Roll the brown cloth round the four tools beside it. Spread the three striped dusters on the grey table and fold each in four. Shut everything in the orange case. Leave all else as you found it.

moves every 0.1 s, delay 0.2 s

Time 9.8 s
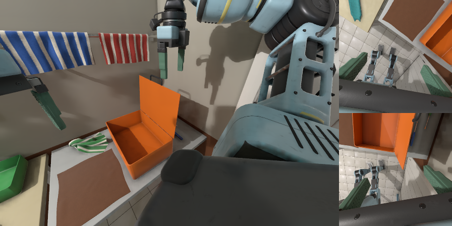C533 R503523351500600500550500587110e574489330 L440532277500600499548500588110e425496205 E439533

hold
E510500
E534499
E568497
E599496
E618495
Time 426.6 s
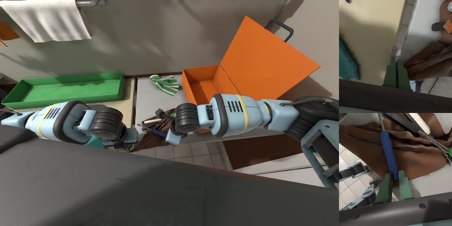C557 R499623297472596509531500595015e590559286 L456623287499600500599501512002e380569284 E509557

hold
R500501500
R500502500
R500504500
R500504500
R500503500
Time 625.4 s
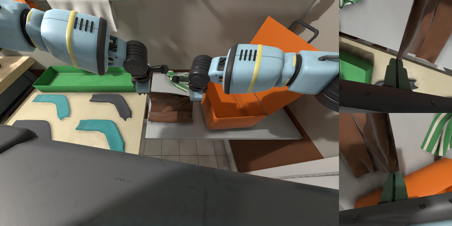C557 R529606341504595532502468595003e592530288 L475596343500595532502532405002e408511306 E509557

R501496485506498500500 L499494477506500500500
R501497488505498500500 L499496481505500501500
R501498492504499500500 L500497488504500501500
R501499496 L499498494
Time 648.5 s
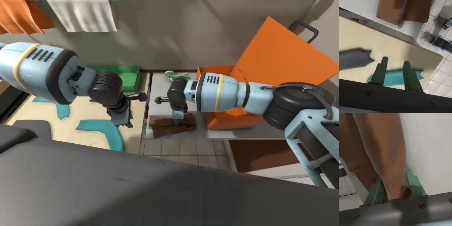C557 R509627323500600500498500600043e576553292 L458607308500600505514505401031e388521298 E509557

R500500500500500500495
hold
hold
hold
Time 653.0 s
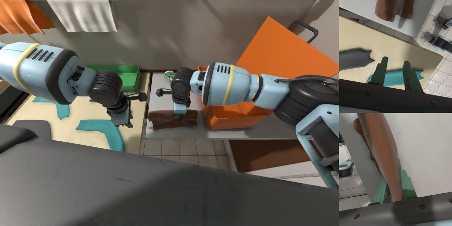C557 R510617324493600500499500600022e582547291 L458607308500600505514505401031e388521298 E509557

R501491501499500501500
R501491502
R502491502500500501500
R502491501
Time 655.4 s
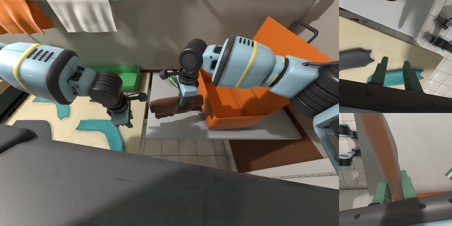C557 R513596330490600498478500598022e584537291 L458607308500600505514505401031e388521298 E509557

R508484509500487500500
R509487509500487500500
R510489509499487500500
R511489509500486500500
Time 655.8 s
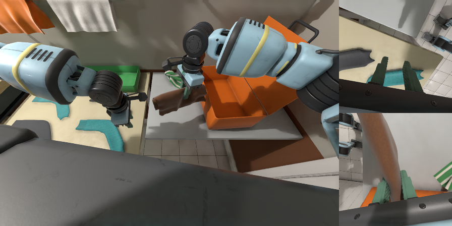C557 R517588333491600496460500592022e584534291 L458606308500600505514505401031e388521298 E509557

R510489509500486500500
R510490509500486500500
R510490509500486500500
R510489510500486500500
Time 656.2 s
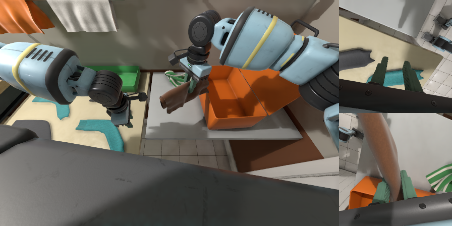C557 R521584337492600494442500582022e584532291 L458606308500600505514505401031e388521298 E509557

R510489509500486500500
R511490509500486500500
R512492509500486500500
R514494509500486500500e499494500
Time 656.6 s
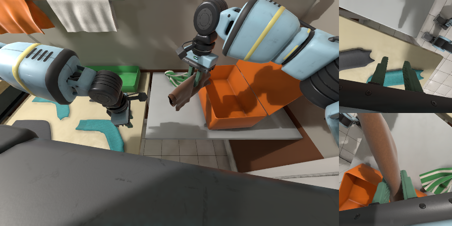C557 R525579341493600493426500567022e583530291 L458606308500600505514505401031e388521298 E509557

R516496508500486500500e502496499
R518497507500486500500e503496499
R520499507499486500500
R521499508500486500500
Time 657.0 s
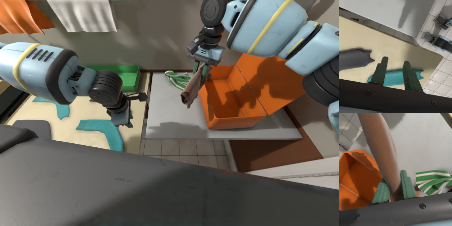C557 R532577345495600492414500550022e583529291 L458607308500600505514505401031e388521298 E509557

R520501508500486500500
R520500507500486500500
R520499507500487500500
R520500507500487500500
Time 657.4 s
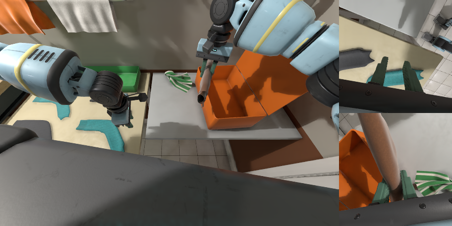C557 R541577349497600490405500531022e585529291 L458607308500600505514505401031e388521298 E509557

R520500507500487500500
R521501507500487499500
R522503507500489498500
R523506506500491497500
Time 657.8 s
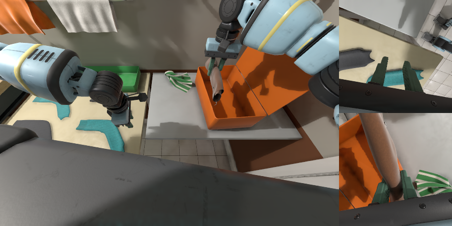C557 R549577352499600490401500511023e586530290 L458607308500600505514505401031e388521298 E509557

R525509505501494496500
R526510505501495495500
R526511505501496494500
R525511505501497494500
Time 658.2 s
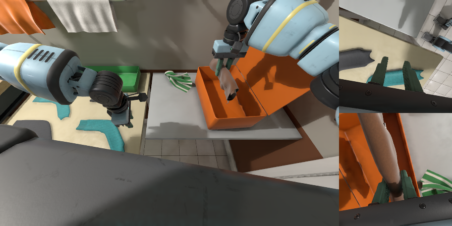C557 R560580355505599491400505499023e589531290 L458607308500600505514505401031e388521298 E509557

R522513504501497494500e504501499
R519515503501497494500
R514516503501498494500
R510518502501499495500
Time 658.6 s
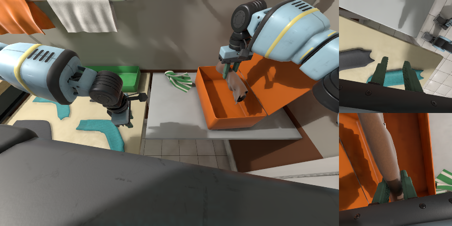C557 R570586357515599493401514494023e590532289 L458607308500600505514505401031e388521298 E509557

R506520501501500495500
R504521501501500495500
R503519501501500495500
R502515501501500495500
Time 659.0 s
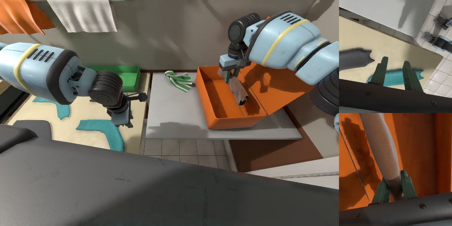C557 R574594357522597494403522493023e590536289 L458607308500600505514505401031e388521298 E509557

R501510500
R501507500500500498500
R501503500
R500501500
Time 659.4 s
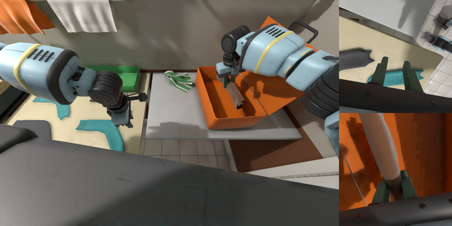C557 R575600358528596495404527493023e589539290 L458607308500600505514505401031e388521298 E509557

hold
hold
hold
hold
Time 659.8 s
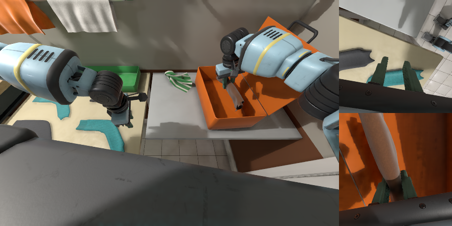C557 R575601358528596495404528493023e589539290 L458607308500600505514505401031e388521298 E509557

hold
hold
hold
hold
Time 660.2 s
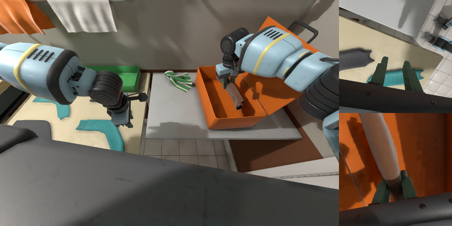C557 R575601358528596495404528493023e589539290 L458607308500600505514505401031e388521298 E509557

hold
hold
hold
hold
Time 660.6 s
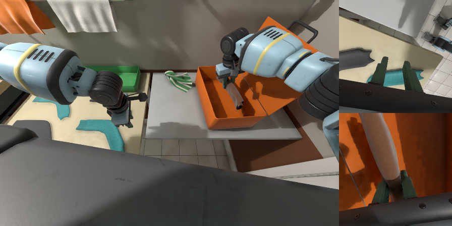C557 R575601358528596495404528493023e589539290 L458607308500600505514505401031e388521298 E509557

hold
hold
hold
hold
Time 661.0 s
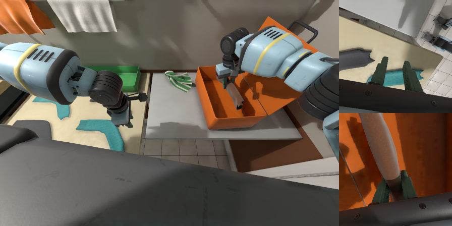C557 R575601358528596495404528493023e589539290 L458607308500600505514505401031e388521298 E509557

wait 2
R500502500500500499500
R501506500501499497500
R502510501501499496500
R503512501502499495500
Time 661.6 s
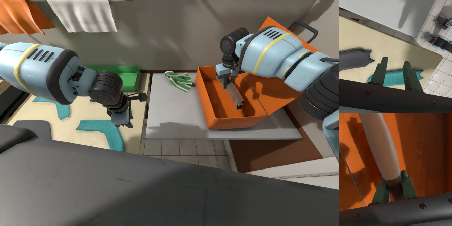C557 R575601358529595495405529493023e588539290 L458607308500600505514505401031e388521298 E509557

R503514501502498494500
R504514500502498493500
R505513501502499493500
R506512501502499493500
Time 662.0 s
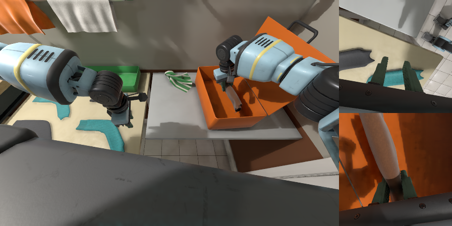C557 R577607358537593499407537491023e587542290 L458607308500600505514505401031e388521298 E509557

R509511501502499493500e498502501
R510510500502499493500
R511510501502499492500
R511510501502500492500
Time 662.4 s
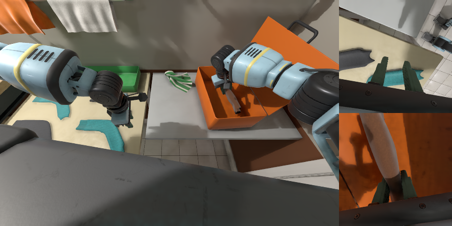C557 R580612358547588502412547492023e586544290 L458607308500600505514505401031e388521298 E509557

R512510500502500493500
R511509500502499494500
R512508501501499494500
R512507501501500494500
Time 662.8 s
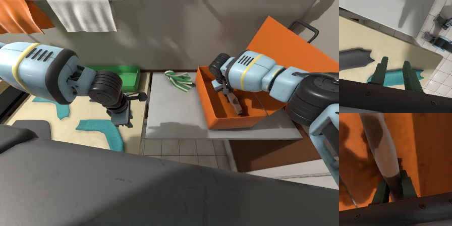C557 R585617358556583505418556492023e586546290 L458606308500600505514505401031e388521298 E509557

R510506501501500495500
R507505500
R503502500
R501500500500500499500
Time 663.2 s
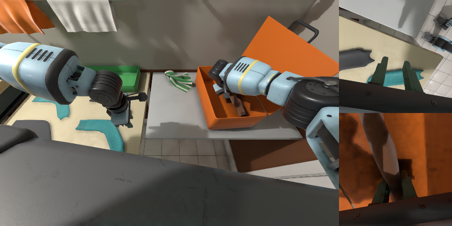C557 R589620359562578506422562493023e585549290 L458606308500600505514505401031e388521298 E509557

hold
hold
hold
R501501500
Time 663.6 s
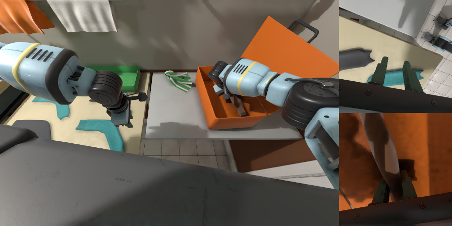C557 R590620359563578506423563493023e584549290 L458606308500600505514505401031e388521298 E509557

R502502500
R503503500
R503503500
R502503500500500499500
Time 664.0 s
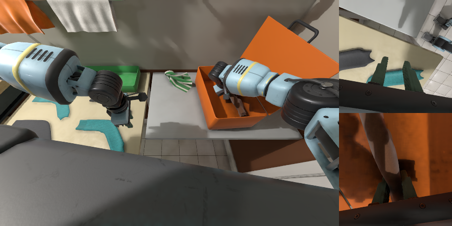C557 R590621359563578506423563493023e584549290 L458606308500600505514505401031e388521298 E509557

R502503500
R502503500
R503503500
R503503500501500499500
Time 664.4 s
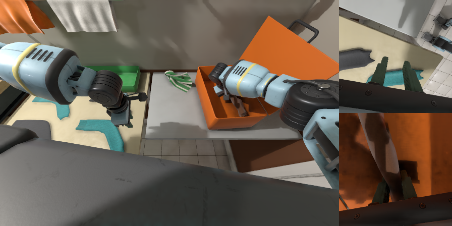C557 R592622359563577506423564493023e584550290 L458606308500600505514505401031e388521298 E509557

R502503500
R501502500
hold
R500500500
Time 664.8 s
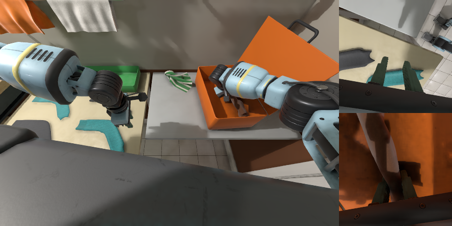C557 R593623359564577507424564493023e584551290 L458606308500600505514505401031e388521298 E509557

hold
hold
hold
hold
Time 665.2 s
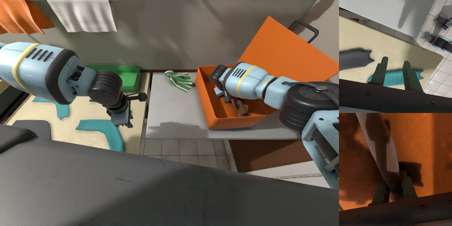C557 R593624359564577507424564493023e584551290 L458606308500600505514505401031e388521298 E509557

hold
hold
hold
hold
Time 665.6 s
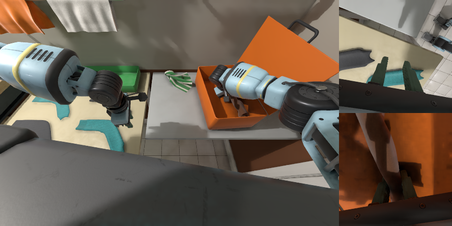C557 R593624359564577507424564493023e584551290 L458606308500600505514505401031e388521298 E509557

hold
hold
R501499500500500500490
R501499500500500500505
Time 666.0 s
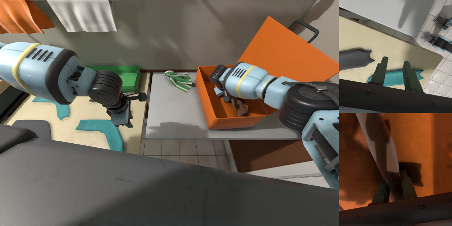C557 R593624359564577507424564493023e584551290 L458606308500600505514505401031e388521298 E509557

R501499500
R502499500500500500510
R502498500500500500509
R501499499499500500503
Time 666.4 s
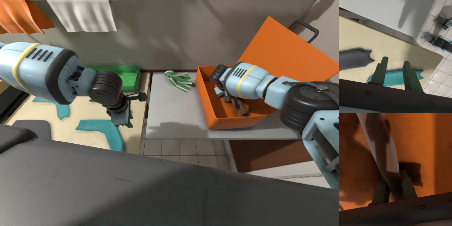C557 R593623359564577507424564493029e585551290 L458606308500600505514505401031e388521298 E509557

R498498499
R496497500
R493497500
R492497499
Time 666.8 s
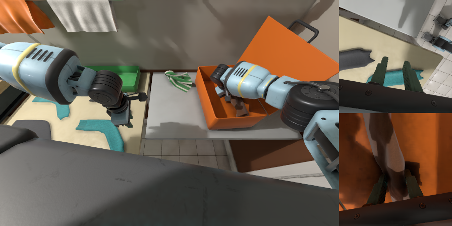C557 R593622359564577506424564493036e585550290 L458606308500600505514505401031e388521298 E509557

R492496499
R492495500500500501500
R491494500500500502500
R490492499500500503500
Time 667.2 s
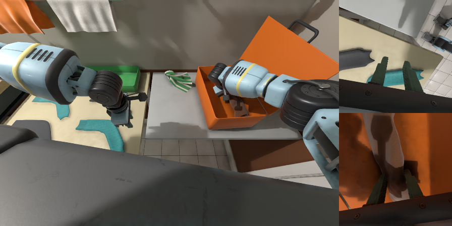C557 R590621358564577506424564493036e584549290 L458606308500600505514505401031e388521298 E509557

R490491499500500503500
R491491500500500504500
R490490499499500505500
R489487499499500506500
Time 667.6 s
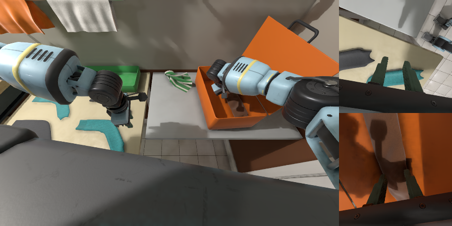C557 R585617358560579507421561493036e585547290 L458606308500600505514505401031e388521298 E509557

R487483499499500508500e506486499
R486480498499500511500e509484499
R486478498499501512500
R486477497499502511500
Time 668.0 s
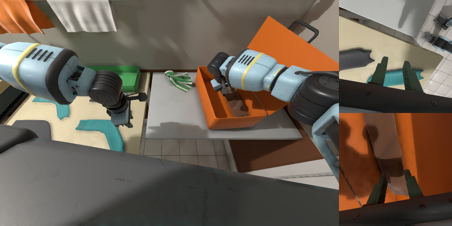C557 R580611358552585505415552492036e588542290 L458606308500600505514505401031e388521298 E509557

R486475496499504510500
R486473495501508509500
R486472494502510509500
R487471494502512508500
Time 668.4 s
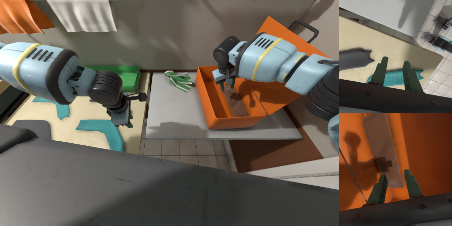C557 R574600356537593503407537496036e591536289 L458607308500600505514505401031e388521298 E509557

R486471494502512508500
R486471494502512508500e504484497
R489476495502510506500
R493484496501507504500
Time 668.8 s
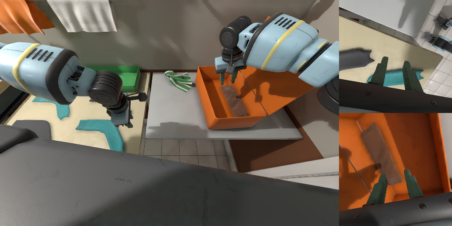C557 R568588354526597501404525514036e594531288 L458607308500600505514505401031e388521298 E509557

R497493498
R499497500500501501500
hold
hold
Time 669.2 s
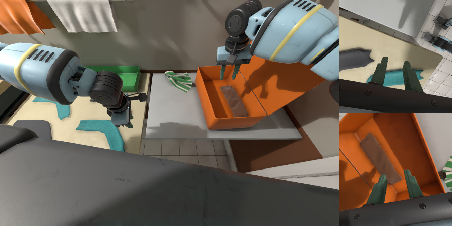C557 R565582352521598500405520522036e594529287 L458607308500600505514505401031e388521298 E509557

R499501498500502500500 L503499504500499499500
R498500496501505501500 L507499508500497499500
R496500493501509503500 L513499514500495498500
R494500491501512504500 L518498520500493497500
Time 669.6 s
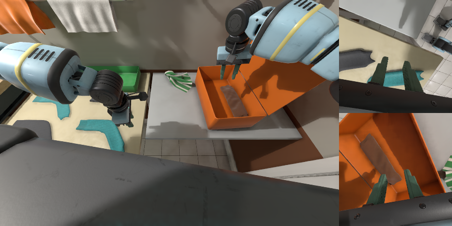C557 R565582352520598500405519526036e595529287 L459607310500600505516505401031e389521299 E509557

R493500489502515504500 L522497525500492496500
R493499488502516504500 L522497526500492496500
R493499488501516505500 L523496526500492496500
R493499488501516505497 L523497526500491496500e519498510
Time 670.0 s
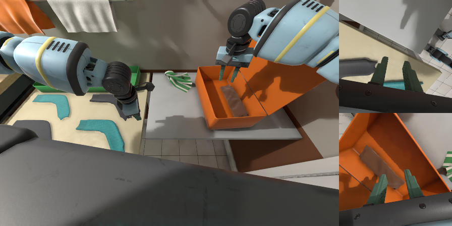C557 R562582347514599499412513546036e599530285 L467606320505600505527504404031e395522303 E509557

R492499488502516504500 L523497526500491496500
R492499488502516504500e510499494 L522496526501491497500
R492499488502515505500 L523497526501492496500
R493499488502516504500 L524498527500492496500
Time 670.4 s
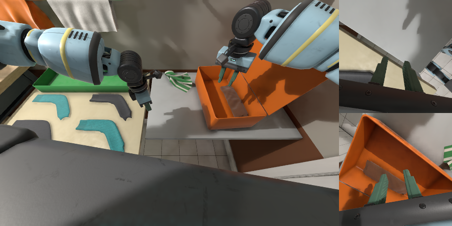C557 R558581341506600499425506566033e603531283 L477604331509599506540502408031e404522307 E509557

R492501489501515503500 L525501527501491496500
R492503489501514502500 L526502528502490496500
R491505488501514500500 L528506529502490496500
R492505488501514498500 L530507530503490497500e533509509
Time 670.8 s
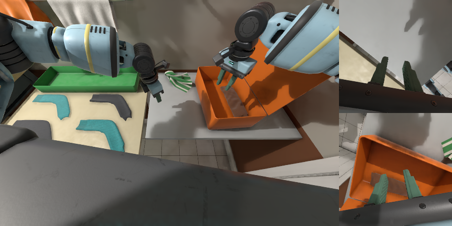C557 R555582336501600500442501581033e607532281 L488605343513599509552500415031e414525311 E509557

R492506488501513498500 L530509530503490497500e533508507
R492506488501513498500 L531509530504490496500e534510506
R492506488501513498500 L531509530504490496500
R491506487501513497500e498498501 L531509531503490497500
